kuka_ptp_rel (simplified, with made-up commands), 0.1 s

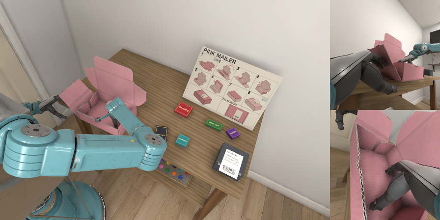R joints 60 44 -85 106 43 -42 25, 455 -108 15, 3 1 -100, 67 74 3, 96, tips 15 -11 122, 21 106 124, 4 108 125. L joints -8 13 -3 85 127 -59 -75, 367 108 27, 15 -94 -29, -76 7 -65, 67, tips 15 -5 125, 21 -86 126, 4 -88 125. Torso joints 321. Base. Camera -13 -574 841, 60 24 -76, 46 -88 8

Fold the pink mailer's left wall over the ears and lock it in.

L: PTP_REL {A1 1.69, A2 1.38, A3 -0.67, A4 0.32, A5 -1.42, A6 -0.89, A7 -0.47}
L: GRIP(68.4)
L: SET_index({index_x -0.7, index_y -1.0, index_z -1.0})
